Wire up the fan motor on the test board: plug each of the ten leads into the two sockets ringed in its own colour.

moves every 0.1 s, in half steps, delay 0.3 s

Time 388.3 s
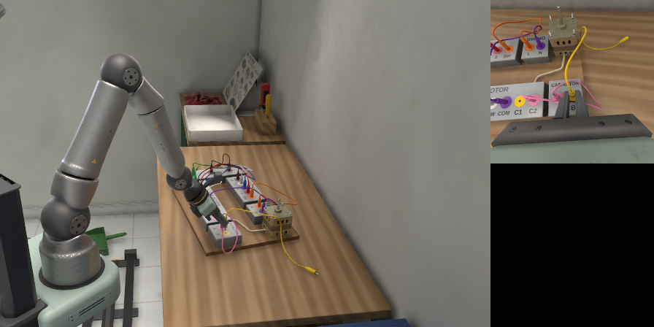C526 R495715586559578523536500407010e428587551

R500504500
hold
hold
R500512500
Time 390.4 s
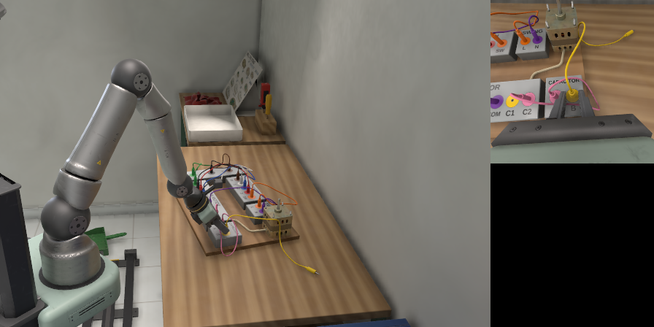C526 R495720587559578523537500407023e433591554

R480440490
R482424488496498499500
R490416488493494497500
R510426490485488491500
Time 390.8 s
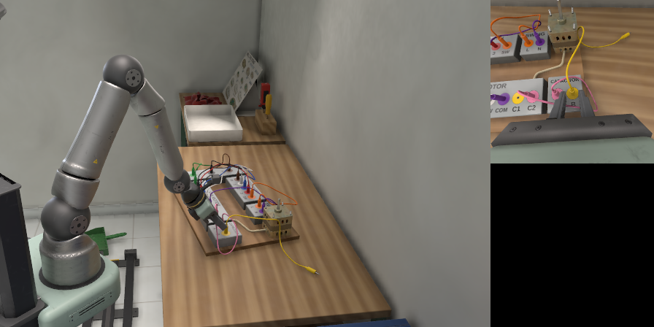C526 R492715586559578523537500407023e427587551

R533446488477482483500
R551468487468476474500
R567484482462474464500
R577496480457474459500
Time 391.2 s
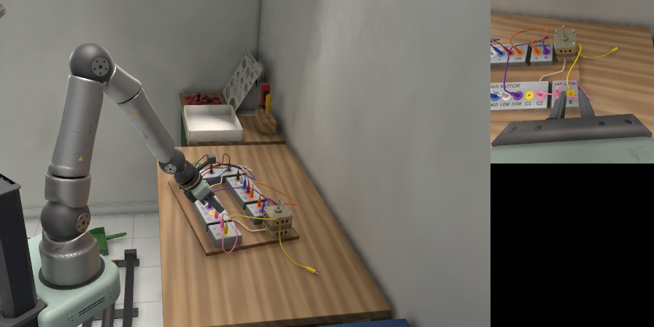C526 R491698583560577522541493409023e411579542

R579500480453474459500
R577502480451476460500e534538568
R575506480449480466500e533546573
R571514481446484475500e525554582
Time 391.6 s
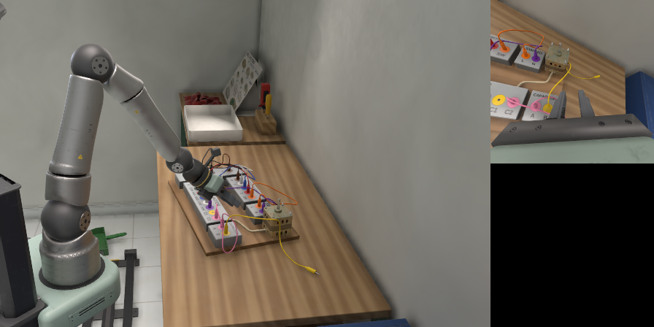C526 R505693579574565514551458425023e412582549

R567522480440486485500
R563532479433486498500
R559540481431486511500
R555546480426484523500
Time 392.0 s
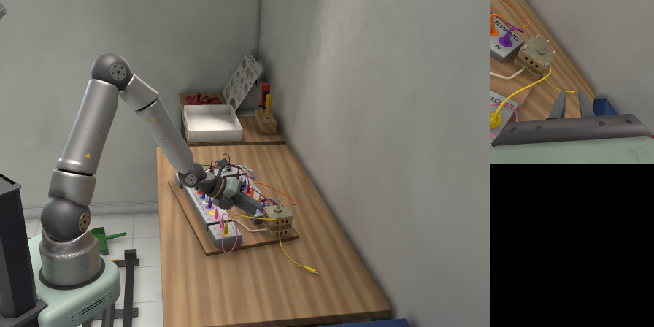C526 R521695575587549505546422458023e419592565

R553550479423482530503
R550550481424480538500
R549550479424478545500
R549550477426476545500
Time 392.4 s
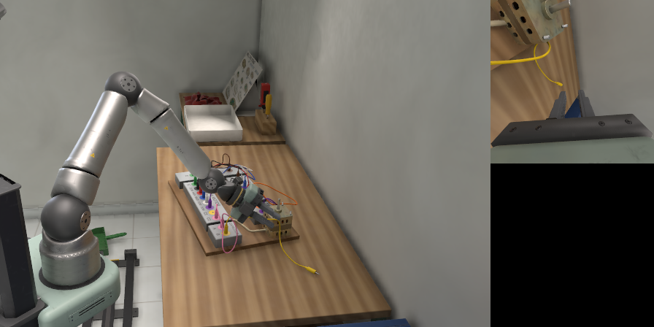C526 R535703570584553488554416509023e421610585

R549546479433474544500
R542538482444478538500
R534532484458482529500e545552498
R524522492472486517500
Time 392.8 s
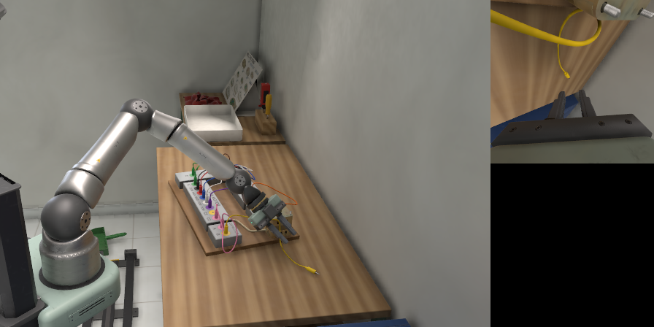C526 R546714566569564467568457559026e427633597

R515514495484490509500
R507506497
hold
R500500502500500500500
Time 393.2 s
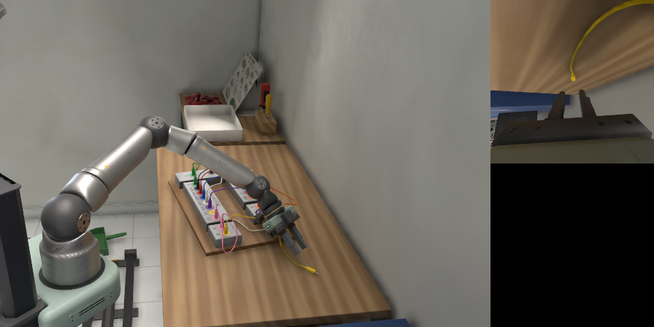C526 R554721563560565453564497577026e438645597

hold
hold
R505508497
R512520492
